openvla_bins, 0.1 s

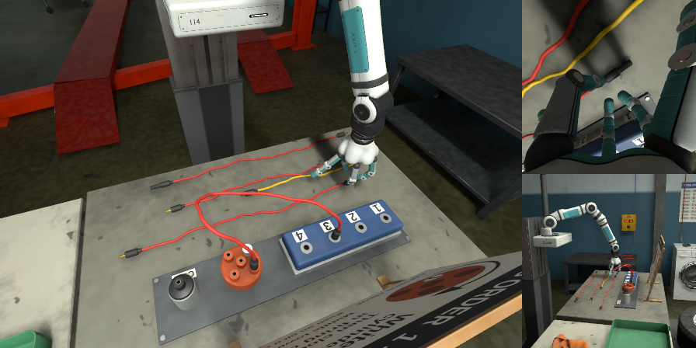R 277 -2 782, 7 63 78, 37 70 -61, 31, tips 0 -24 146, 112 -36 129, 13 19 146, -14 19 147, -110 -35 132. Base. Camera 637, 2 -66 -75

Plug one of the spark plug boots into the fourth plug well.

131 132 134 128 127 127 49 128 128 128 128 128 128 128 128 128 128 128 128 128 128 128 128 128 128
